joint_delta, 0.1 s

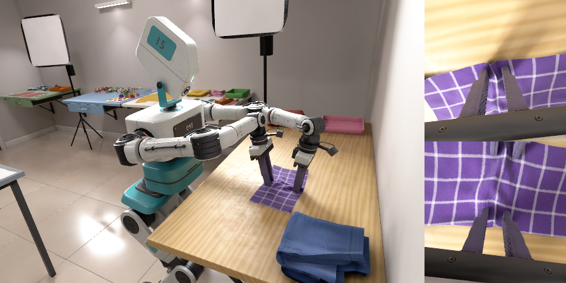R joints 100 -1 -94 84 -92 86 90, 456 79 796, 22 -2 -98, -7 -100 0, 25. L joints 94 1 -90 36 -83 101 33, 572 70 795, -17 1 -99, -6 -100 0, 25. Torso joints 188. Base. Camera 741 -829 1369, -47 80 -38, 87 48 -8

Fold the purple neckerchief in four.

R498499498499500499500498 L497495497492499502496498 B500500500
